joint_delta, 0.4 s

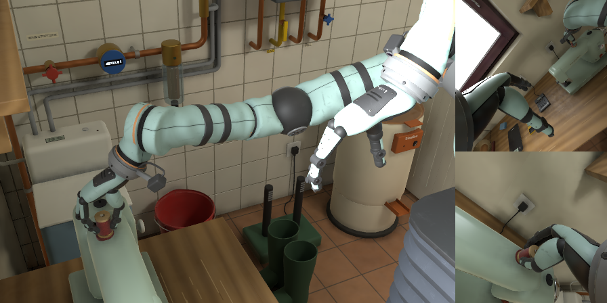R joints 60 28 -19 51 49 -83 49, 680 -287 284, 0 0 -100, 98 -21 0, 16, tips 13 24 104, 20 51 105, 6 54 106. L joints 109 40 -70 109 117 -115 130, 405 -10 506, 0 0 -100, -100 0 0, 81, tips 13 10 103, 18 -89 104, 3 -89 105. Torso joints 438. Camera 740 375 849, -34 -77 -55, -92 40 1

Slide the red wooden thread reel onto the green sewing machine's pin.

R499501501501502498500503t500498500i500501500m500502500
